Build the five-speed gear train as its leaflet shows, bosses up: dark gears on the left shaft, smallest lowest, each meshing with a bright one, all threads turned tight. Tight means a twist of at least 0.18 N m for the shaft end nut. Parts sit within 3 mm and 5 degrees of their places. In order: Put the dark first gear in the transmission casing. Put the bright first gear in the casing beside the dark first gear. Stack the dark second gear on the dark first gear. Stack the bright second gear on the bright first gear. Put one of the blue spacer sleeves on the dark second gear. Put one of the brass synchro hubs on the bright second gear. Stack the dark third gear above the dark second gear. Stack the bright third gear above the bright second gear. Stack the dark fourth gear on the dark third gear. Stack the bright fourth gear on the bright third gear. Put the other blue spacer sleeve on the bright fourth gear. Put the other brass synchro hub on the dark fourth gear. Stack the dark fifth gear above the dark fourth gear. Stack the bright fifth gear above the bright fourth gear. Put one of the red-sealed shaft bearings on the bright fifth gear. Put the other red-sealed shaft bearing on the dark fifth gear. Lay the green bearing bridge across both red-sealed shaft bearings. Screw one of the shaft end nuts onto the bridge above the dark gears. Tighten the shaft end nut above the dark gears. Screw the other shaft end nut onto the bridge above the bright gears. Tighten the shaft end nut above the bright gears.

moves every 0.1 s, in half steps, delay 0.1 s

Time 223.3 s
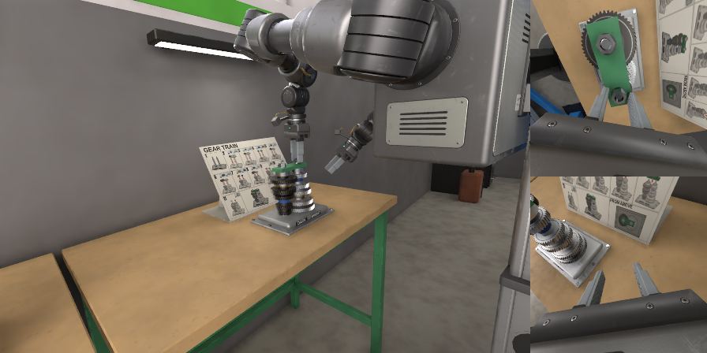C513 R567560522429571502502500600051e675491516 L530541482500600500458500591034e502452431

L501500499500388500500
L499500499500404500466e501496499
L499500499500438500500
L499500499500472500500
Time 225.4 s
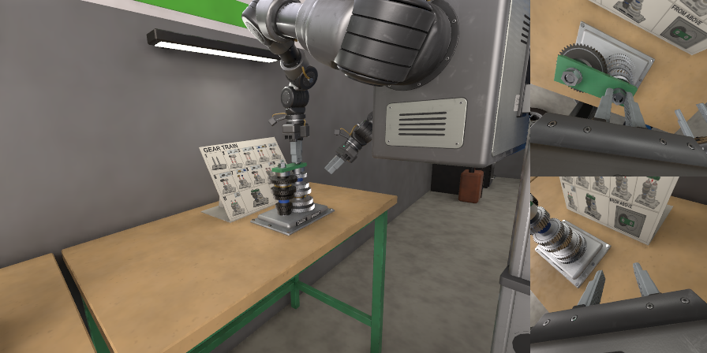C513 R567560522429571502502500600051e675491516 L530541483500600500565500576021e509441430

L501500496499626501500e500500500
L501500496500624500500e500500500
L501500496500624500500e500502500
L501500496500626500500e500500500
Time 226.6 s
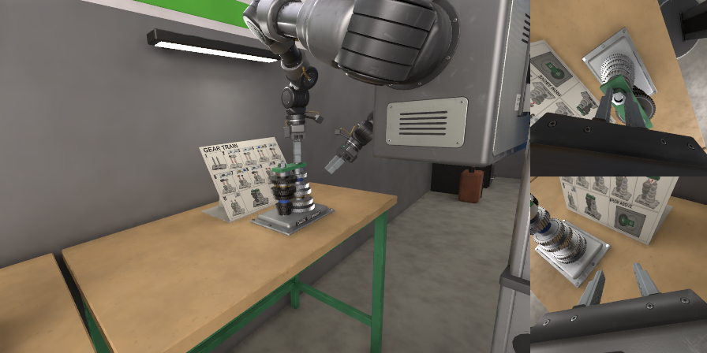C513 R567560522429571502502500600051e675491516 L530542482500600500488500401021e509441430

L499500499500594500500
L499500499500560500500
L499500499500528500500
hold
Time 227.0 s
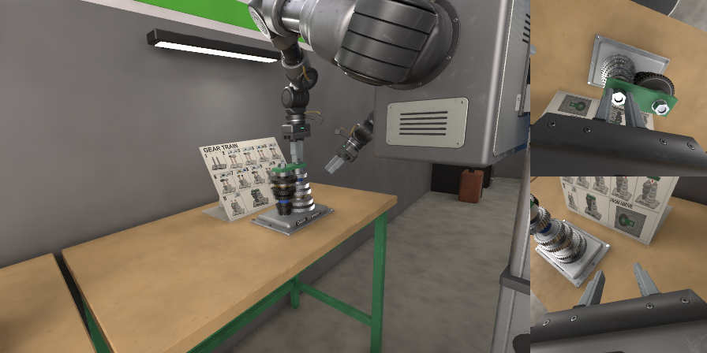C513 R567560522429571502502500600051e675491516 L530542482500600500431500428021e512438430

hold
L499500499500498500513
hold
hold
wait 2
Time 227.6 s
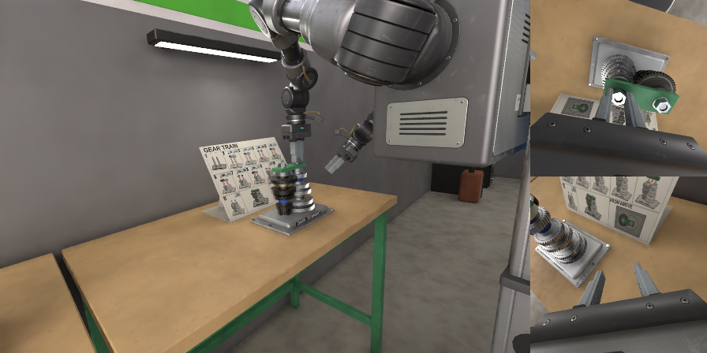C513 R567560522429571502502500600051e675491516 L530542482500600500429500430023e513438430

hold
hold
L500498500500476500500
L500498500500444500500
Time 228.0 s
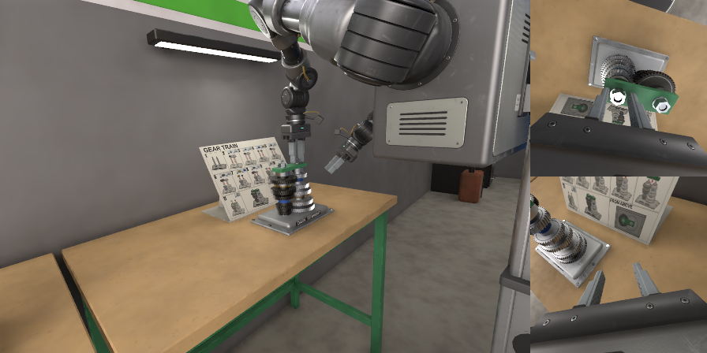C513 R567560522429571502502500600051e675491516 L530542482500600500430500429034e512438430

L500500500500410500500
L500500500500390500500
L500500500500378500500
L500500500500376500500
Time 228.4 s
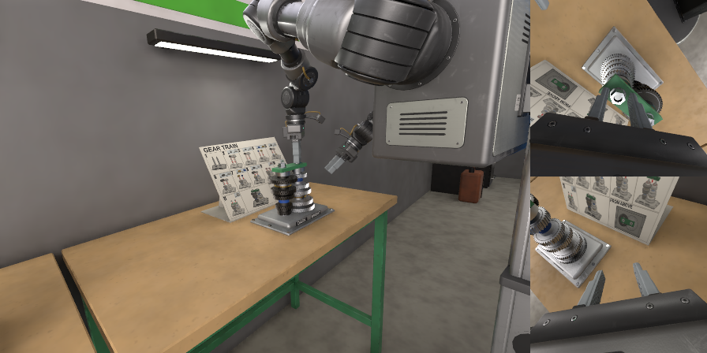C513 R567560522429571502502500600051e675491516 L530542482500600500485500401034e509441430

L500500500500376500500
L500500500500376500500
L500500500500376500500
L500500497499376501500
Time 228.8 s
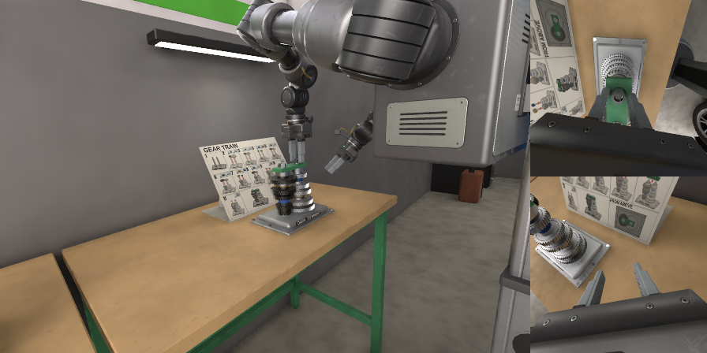C513 R567560522429571502502500600051e675491516 L530542482500600500564500423034e505447430

L500500500499374501500
L500500500500374500500e494516503
L500500500500374500500e494510500
L499498499501374501500e500498500
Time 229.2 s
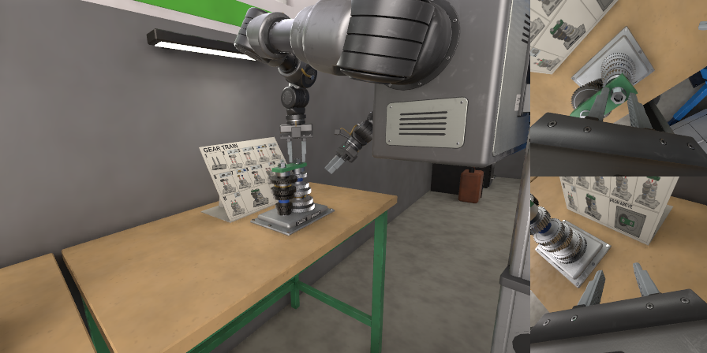C513 R567560522429571502502500600051e675491516 L530542482500600500600500497034e502452431

L500500497500374500500e501500501
L501500499500376500500e504496501
L500500500500376500500e500502500
L500500500500374500500e500500500
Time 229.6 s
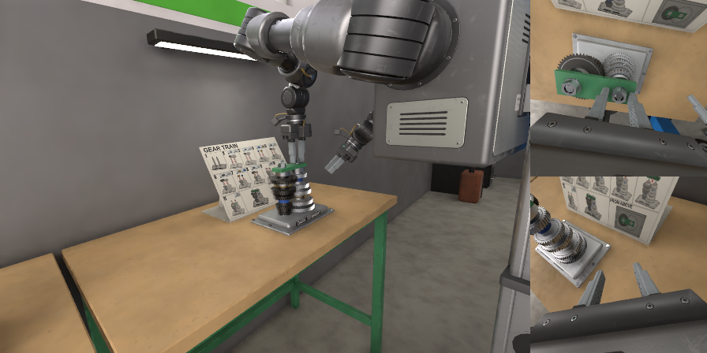C513 R567560522429571502502500600051e675491516 L530542482500600500568500573034e502452431

L500500500500376500500e500500500
L500500500500374500500e500500500
L500500500500376500500e500500500
L499500499500376500500e499506501
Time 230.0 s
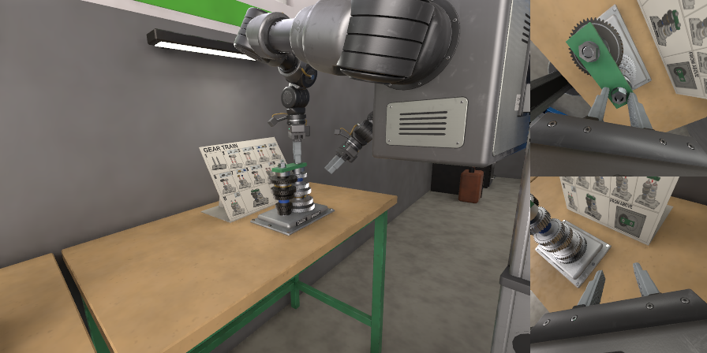C513 R567560522429571502502500600051e675491516 L530542482500600500490500599034e502452431

L499500499500374500500e500500500
L500500500500374500500e500500500
L501498499500388500500e503496500
L501498499500406500466
